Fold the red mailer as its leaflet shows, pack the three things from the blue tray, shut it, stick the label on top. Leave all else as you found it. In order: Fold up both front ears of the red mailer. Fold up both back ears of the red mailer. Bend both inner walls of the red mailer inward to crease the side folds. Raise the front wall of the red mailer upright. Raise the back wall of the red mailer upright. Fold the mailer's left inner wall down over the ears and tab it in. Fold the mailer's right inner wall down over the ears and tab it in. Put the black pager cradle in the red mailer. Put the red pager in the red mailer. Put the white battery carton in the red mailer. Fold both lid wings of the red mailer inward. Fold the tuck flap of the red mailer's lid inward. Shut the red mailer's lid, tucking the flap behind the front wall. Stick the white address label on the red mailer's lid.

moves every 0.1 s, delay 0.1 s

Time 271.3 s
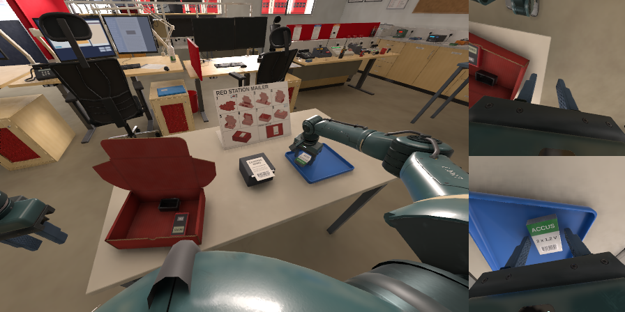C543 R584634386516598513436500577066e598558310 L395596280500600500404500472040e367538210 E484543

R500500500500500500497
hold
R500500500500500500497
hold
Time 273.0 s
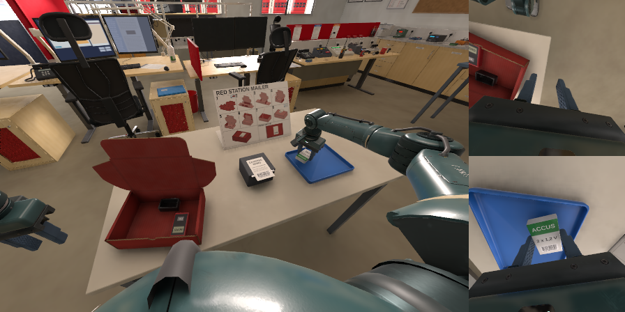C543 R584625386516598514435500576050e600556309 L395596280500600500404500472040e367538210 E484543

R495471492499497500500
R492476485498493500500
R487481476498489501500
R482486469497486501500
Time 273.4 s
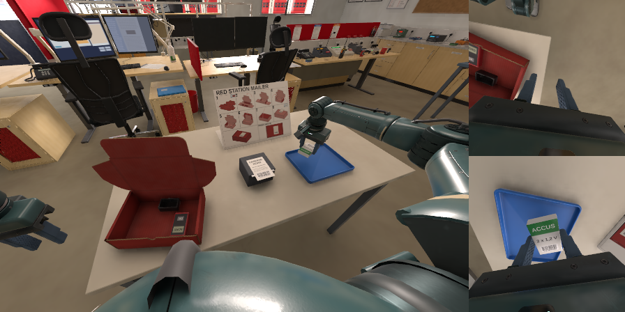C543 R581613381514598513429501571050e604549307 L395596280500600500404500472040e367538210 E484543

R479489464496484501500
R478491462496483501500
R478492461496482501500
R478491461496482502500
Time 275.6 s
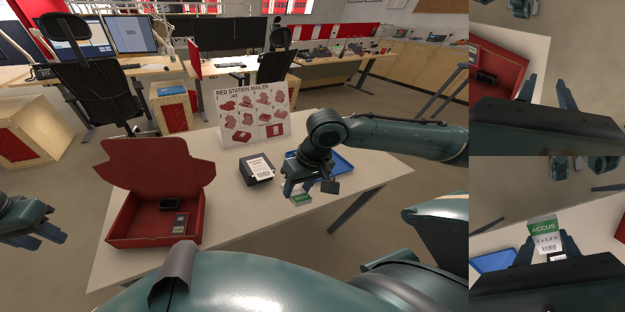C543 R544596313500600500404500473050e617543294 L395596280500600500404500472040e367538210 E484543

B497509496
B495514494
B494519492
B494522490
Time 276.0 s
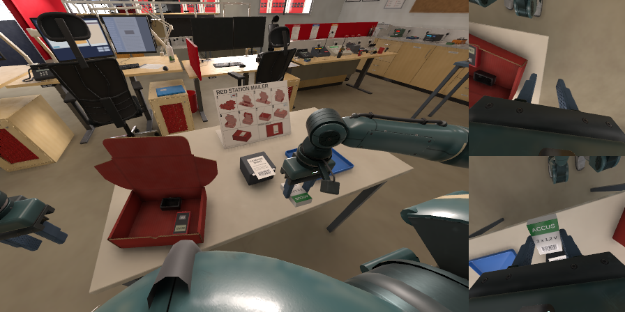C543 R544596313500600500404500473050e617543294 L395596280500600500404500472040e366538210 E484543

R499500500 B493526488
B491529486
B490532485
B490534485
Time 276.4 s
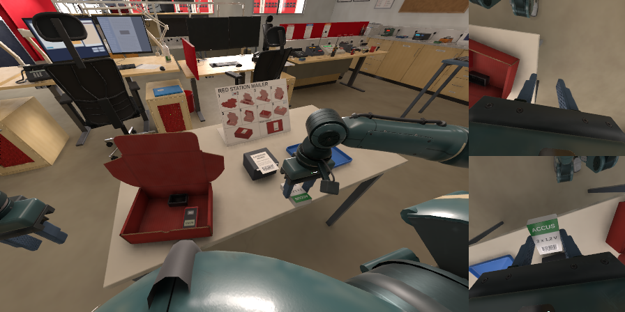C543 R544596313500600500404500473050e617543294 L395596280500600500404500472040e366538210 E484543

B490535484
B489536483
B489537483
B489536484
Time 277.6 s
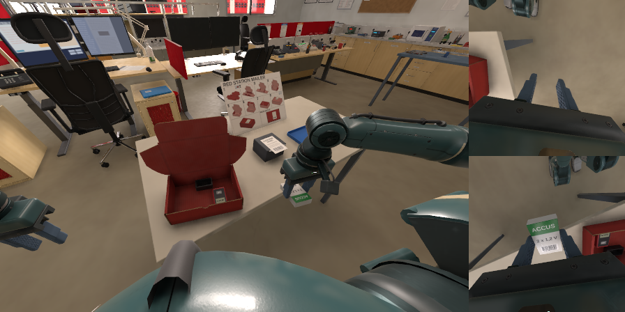C543 R544596313500600500404500473050e617544294 L395596280500600500404500472040e367538210 E484543

B497509496
hold
hold
hold
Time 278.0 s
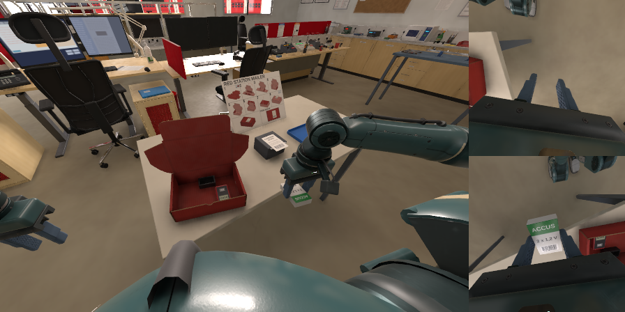C543 R544596313500600500404500473050e617544294 L395596280500600500404500472040e367538211 E484543

hold
hold
hold
hold
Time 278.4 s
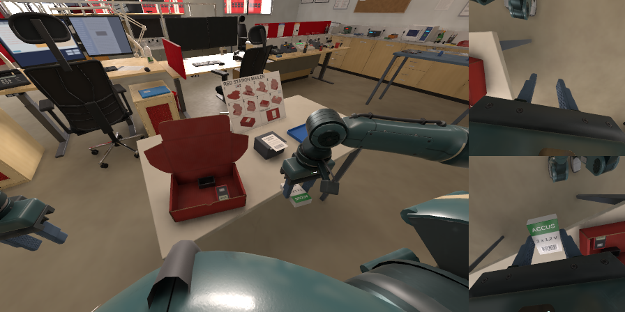C543 R544596313500600500404500473050e617544294 L395596280500600500404500472040e367538210 E484543

R477503504502500500500
R455507508503500501500
R446508510503501501500
R447508510504501501500
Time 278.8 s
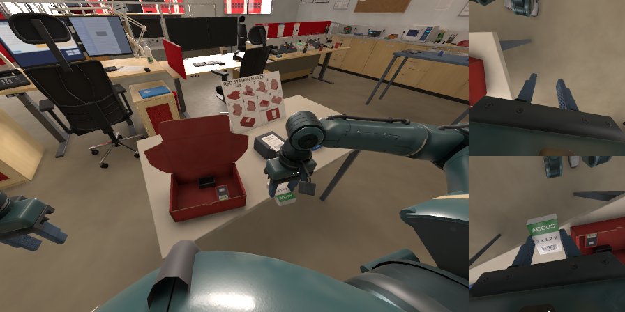C543 R531598315499600503404500473050e609546303 L395596280500600500404500472040e367538210 E484543

R448508509504500501500
R448508509504500501500e450508527
R447508510504501501500e449504523
R447507510504501502500
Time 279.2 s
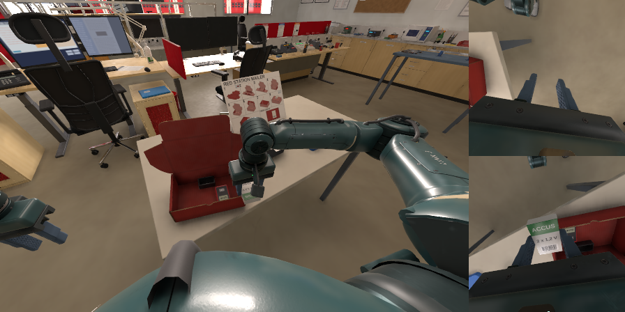C543 R507602319498600509404500474050e587552318 L395596280500600500404500472040e367538210 E484543

R448507509504500502500
R448507510505500501500
R448508510505501501500
R448508510504501502500
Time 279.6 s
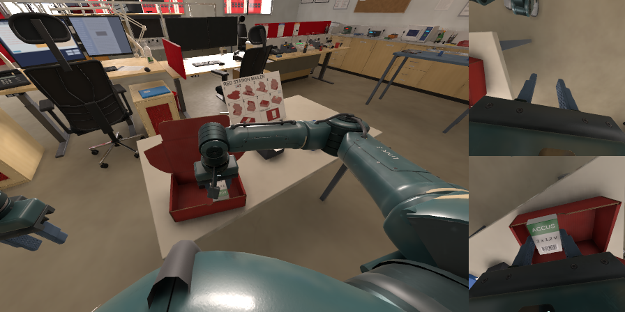C543 R484605323497599515403501475050e564554324 L395596280500600500404500472040e367538210 E484543

R451509509503500502500e455501499
R457511508503500501500
R472518506503500501500
R488524504
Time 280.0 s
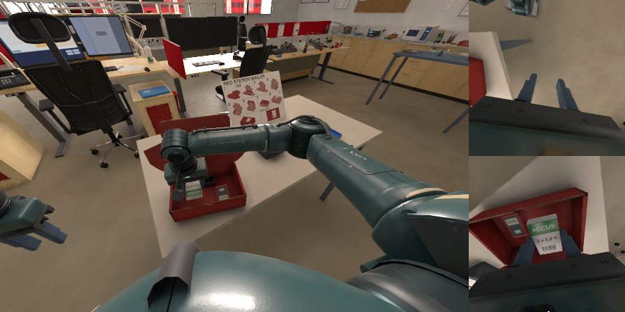C543 R464609327495598519403500475050e543555324 L395596280500600500404500472040e367538210 E484543

R498517502
hold
R500501500
hold
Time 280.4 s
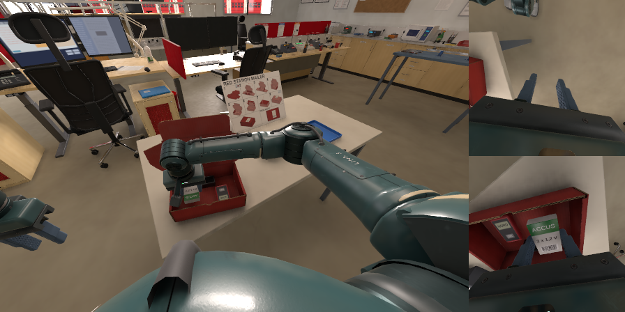C543 R462615327495598520403500475050e540558322 L395596280500600500404500472040e367538210 E484543

R500502500
R500515500
R500529500
R500535500
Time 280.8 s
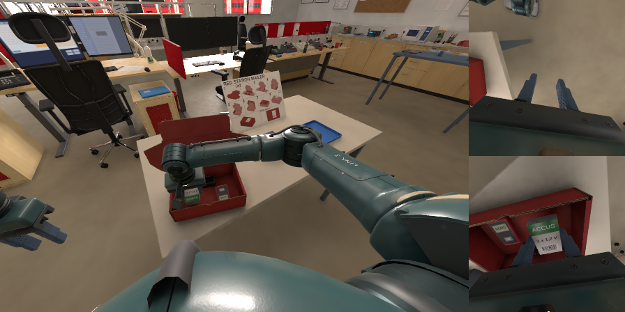C543 R462620327495598520403500475050e540560322 L395596280500600500404500472040e367538210 E484543

R500533500
R501524500e498509496
R501513500e499503498
R500505500
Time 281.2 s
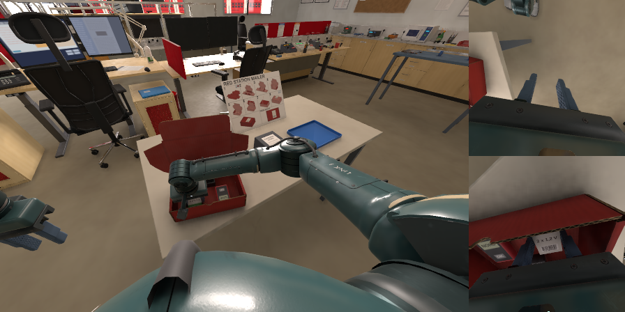C543 R462633327495598520403500475050e539567320 L395596280500600500404500472040e367538210 E484543

hold
hold
R500502500500500500514 L504496513502508499500
R500498500 L509493526504516498500
R500478500 L510492530504518498500
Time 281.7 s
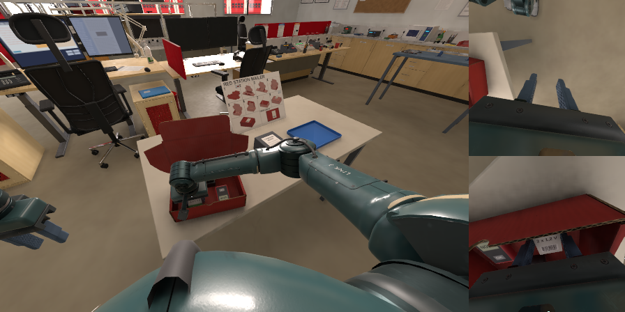C543 R462634327495598520403500475054e539567320 L395596282501600502403501477040e366537212 E484543

R500455500 L510491529505518498500
R501447500 L510491529505518498500
R505450500500499500500e506473509 L510491529505518498500
R516459502500494500500 L510491529505518498500
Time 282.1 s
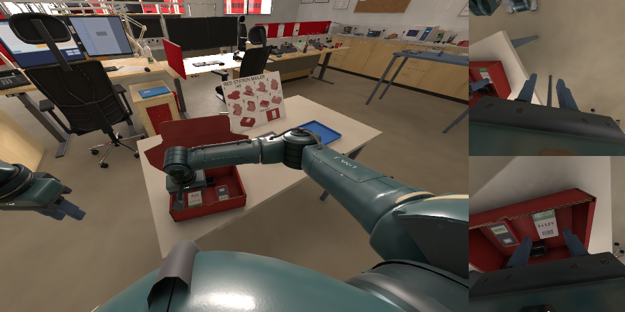C543 R462618327494598521403500475064e541560322 L400592296505600508400505505040e367536223 E484543

R530469504500488500500 L511491529505518498500
R541478506499484501500 L511491529505518498500
R546483507499483501500 L511491529505518498500e505495522
R547485507500482501500 L511491529505518498500e506495523
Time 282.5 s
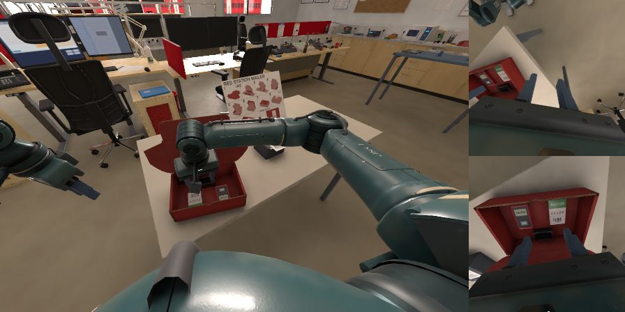C543 R474603329490598519408499460064e555552325 L404587309511599512406506533040e368535233 E484543

R545485508500482501500 L510492527505518499500e507496523
R536488509500485501500 L508494522504514499500
R526491509500489501500 L506494517503511499500
R521493508500491500500 L505495514502509499500
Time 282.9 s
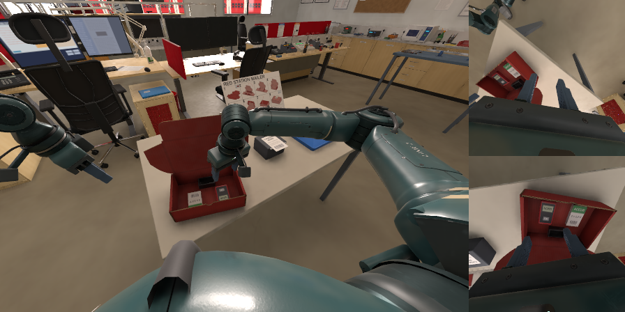C543 R493596333483597517422497438064e578548322 L409584320517597515418505557040e371533243 E484543

R520493508500491500500 L505496514502509499500
R520492509500491501500 L506496513503509499500
R520492511500491501500 L506496512503509499500
R519492512500491500500 L506495512502509498500
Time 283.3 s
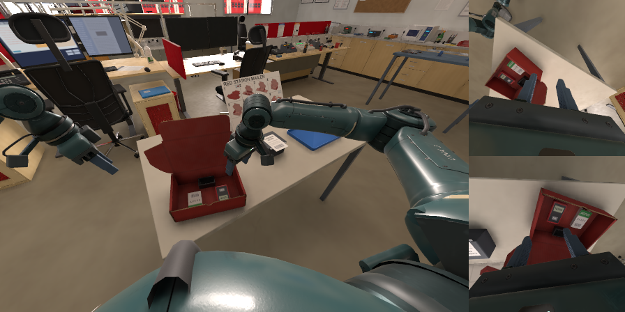C543 R503593336480597514432497427064e588547318 L411582326521597516427505568040e373533248 E484543

R520492513500490500500 L506495513502510498500
R526489520500487501500 L509494516503513499500
R532485527500484501500 L511492519504516498500
R533484530501482501500 L513491520504517498500
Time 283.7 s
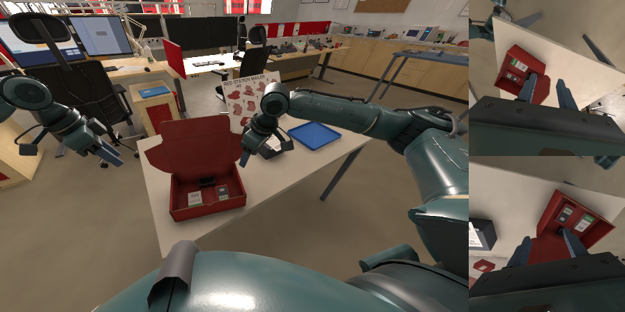C543 R513589343477597511445496417064e597545313 L415579333526595515440503580040e376533254 E484543

R530485530501481502500 L513492519504517498500
R520488523501484502500e503494498 L511493515503514498500
R508492515501488501500e498494502 L508495511502510499500
R501494511501490501500 L506495509502509499500e508497510
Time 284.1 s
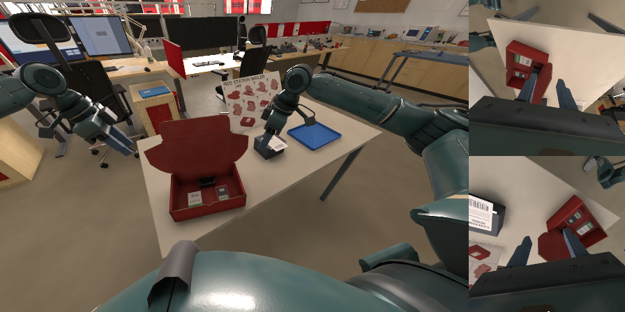C543 R525583355472596505469496405064e601543310 L420576340532594513462501592040e381534262 E484543

R500493511501489501500 L506497509502509499500
R496492511501487502500 L508505508502507499500
R490492511502485503500 L510513506501504499500
R485491511502484503500 L506510504
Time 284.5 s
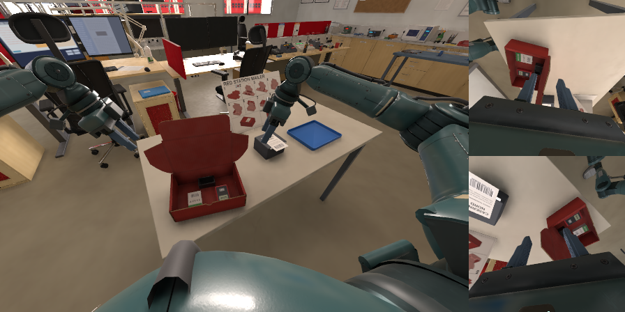C543 R525579360469595501486497401064e598541312 L423575344535593511474499597040e384533266 E484543

R482491511502483503500
R480491510503482504500
R480493509503484504500
R483503506501489502500
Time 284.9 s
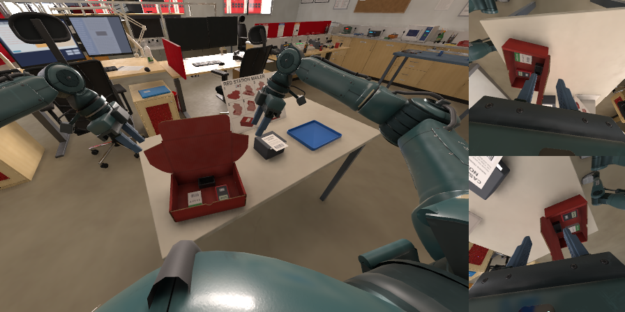C543 R517575365465593495513500401064e590541317 L425578345536593511475498597040e385535267 E484543

R487512502501494501500 L500500500
R493511500
R498504500500499500500
hold
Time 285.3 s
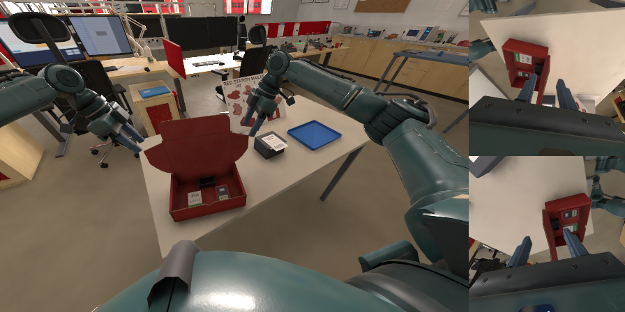C543 R511578367463593493524502403064e585543320 L425578345536593511475498597040e385535267 E484543

R500500500
R499502500500500500468 L501503501500501500492
R494516499 L506516502
R489529499499500500500 L511528504499500500500
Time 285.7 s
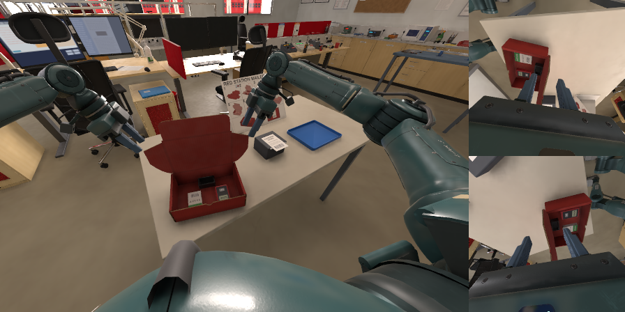C543 R511578367463593492525502403064e584543320 L425578346536593511475498597036e385535268 E484543

R490525500 L510525504
R494514500e497502501 L506514502
R498505499 L502506500
hold
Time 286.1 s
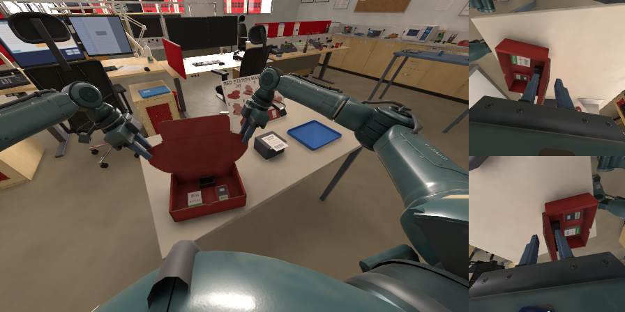C543 R507588366463593491525501403032e582547320 L429588347536593510475499597032e387539270 E484543

hold
hold
R500500500500500500468 L500499500500500500468
hold
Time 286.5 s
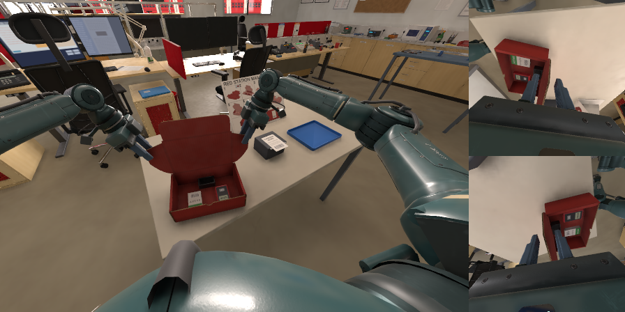C543 R507588366463593491525501403032e582547320 L429589347536593510475499597032e387540270 E484543

hold
hold
hold
hold
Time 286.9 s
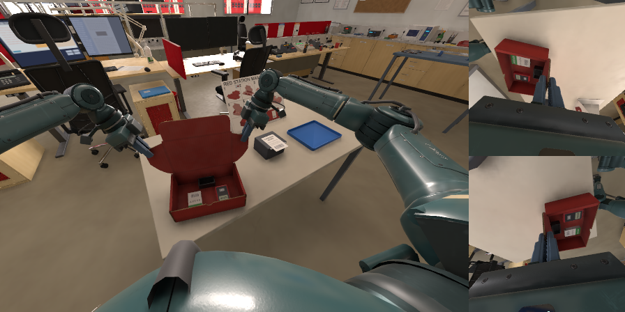C543 R507588366463593491525501403003e582547320 L429588347536593510475499597003e387540270 E484543

R500500499500502500500 L500500499500499500500
R500500496500508500500 L502500497500492499500
R500500493501514500500 L503500494501485499500e489497489
R499500492501517501500 L504500493501483499500e489495487
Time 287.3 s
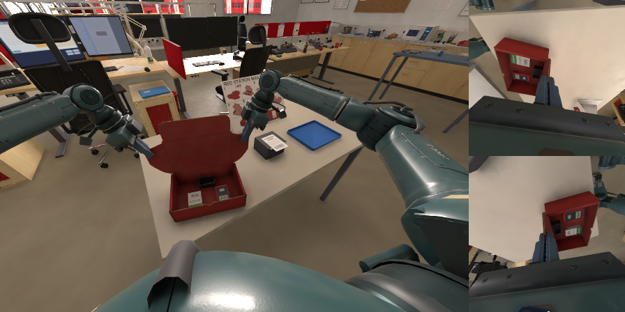C543 R507588366463593493519501402002e584547320 L429588346535593512470499595002e386540269 E484543

R499501492500518501500 L504500494500482499500e491497489
R499501492500518501500 L505500494500482499500e493497491
R499501492500518501500 L505500493501482499500e492496489
R498501492501518501500 L506500493501482499500e493496490
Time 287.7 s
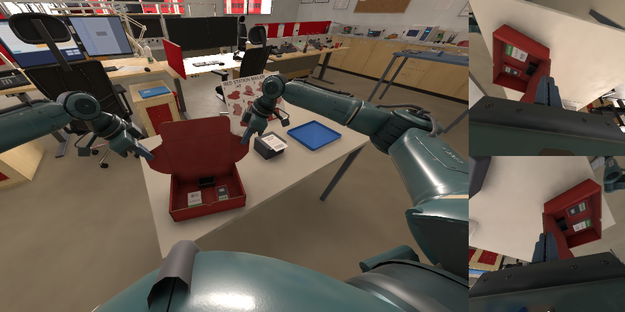C543 R508588362462592505492502400002e590547317 L430589343531593522446498584002e382538263 E484543

R498501492501518501500 L506500494500482499500e496496494
R497501492500518501500 L506500494501482499500e497495495
R497501492501518501500 L506500494501482499500
R497501492501518501500 L507500495501483499500
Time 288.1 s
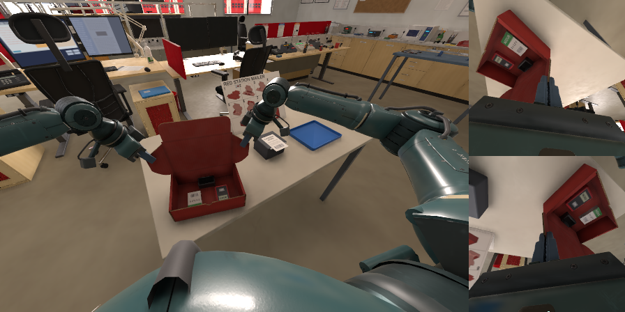C543 R507588359464592517465503406002e593546315 L432588340523592532425496565002e379535260 E484543

R497501492501518501500 L507500495501483499500
R496501492501517501500 L507501495501482498500
R496502493501517502500 L507501495502482498500
R495502493502518502500 L507501496502482498500
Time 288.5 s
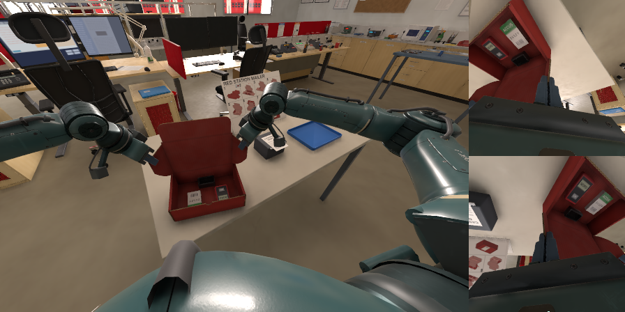C543 R506588356468591528441504420002e594547315 L435589338514591540410496542002e379534259 E484543

R495502493502518502500 L507501496502482498500
R495502493502517503500e494501503 L508501496502482498500
R496502493502517503500e491500504 L508501496503483498500
R496502493503517503500e492502504 L507502495503483498500
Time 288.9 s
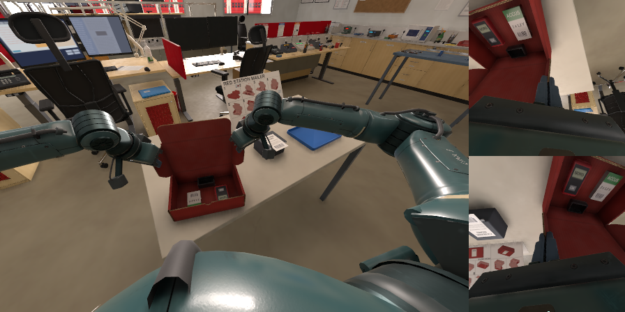C543 R504589352474589539421504439002e592548316 L438589336503588547401496516002e380534261 E484543

R496503493503517503500 L507502495503483498500
R496503493504517503500 L507502495504483498500
R496504492505517504500 L507503494505483497500
R497505492506516505500 L507504494506484497500
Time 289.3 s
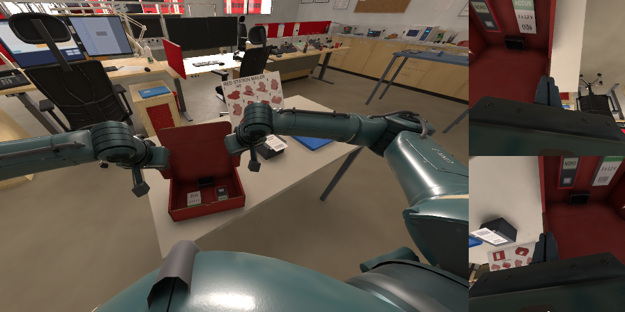C543 R502590349482586548408502462002e587549318 L441591334492585552401497490002e383535265 E484543

R498506492507515505500 L506505494507485498500e507504509
R500509491510511505500 L505507492510488499500
R502511489513507504500 L504510489512492501500
R503514488515505504500 L503512487514496502500
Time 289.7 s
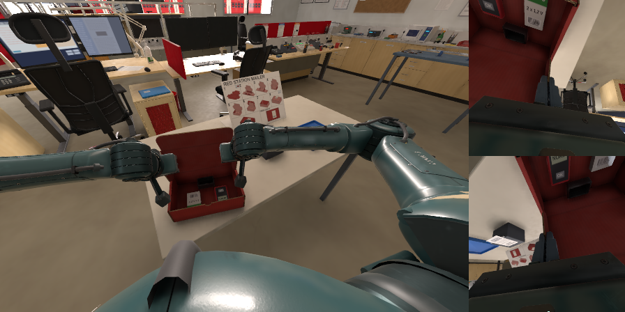C543 R500592345486578561402497481002e583554319 L444593332482577561405502469002e386538269 E484543

R504515488516502504500e502515496 L503513487515498503500
R505516488517501504500e501516495 L503514487515499503500
R506517489517501504500 L503515487516500503500
R505518491517501504500 L502516489516500503500e509522504
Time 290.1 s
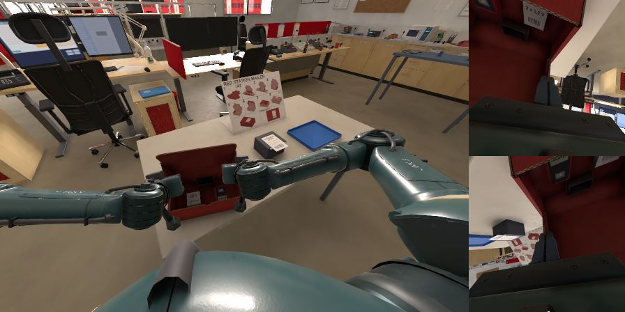C543 R501598340483559579402494483002e583561317 L446598326476558578406505467002e388547271 E484543

R504519492518501504500 L502516491516499503500
R504519493518501504500 L502516492516499503500
R504518493516501503500 L502516491515500503500
R503511496510501502500 L501509494509500501500e504519497
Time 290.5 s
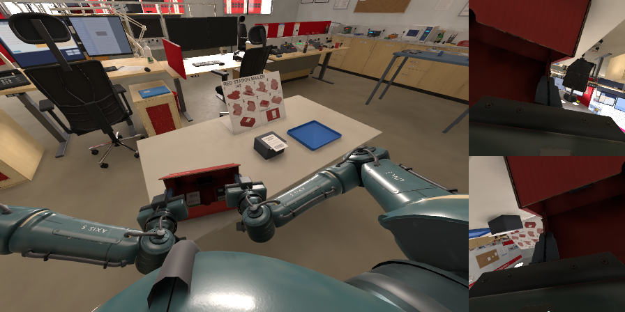C543 R502605335480534592402492481002e582571314 L447606322472534590405507468002e393558273 E484543

R503505499
hold
L500500500500501499500
hold
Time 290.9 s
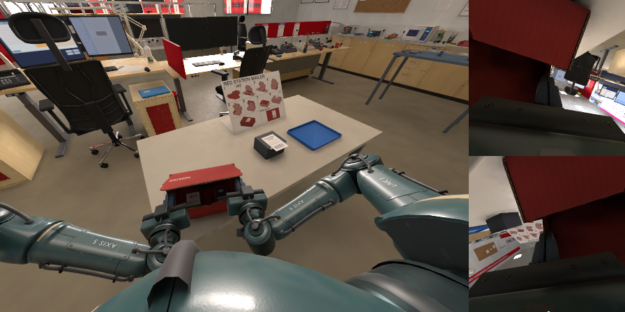C543 R503607334479526594402491481002e581574312 L448608320472526592405508469002e395563272 E484543

hold
L500499500500500499528
hold
hold
